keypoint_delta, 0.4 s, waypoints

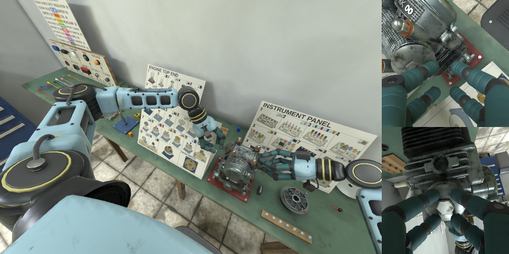R 259 452 232, -73 54 42, -58 -17 -79, 12, tips 18 -14 131, 19 14 131, -19 15 131, -19 -14 131. L 95 463 309, 48 84 -27, -87 41 -27, 13, tips 19 14 131, 19 -15 132, -19 -14 131, -19 14 131. Base. Head 31 49. Camera 1466, 0 75 66, 100 0 0

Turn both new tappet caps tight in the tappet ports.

R498502502501519475500480524t500500500i500500500m500500500r500499500 L537481515504498500496501498t500500499i500501499m500500500r500500500 B500500500
